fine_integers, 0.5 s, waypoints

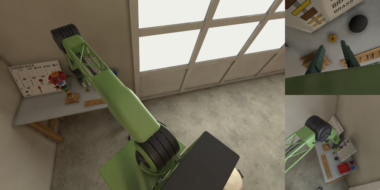R 1002 -51 67, 0 0 -100, -70 -72 0, 48. Base. Camera -7 143 1066, 43 -42 -80, -70 -71 0
100151,-5122,6725,-29080,11853,18,4809,0,0,0

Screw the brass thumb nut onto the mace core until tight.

100275,-5262,2083,-29289,11336,31,4809,-8,-1,1
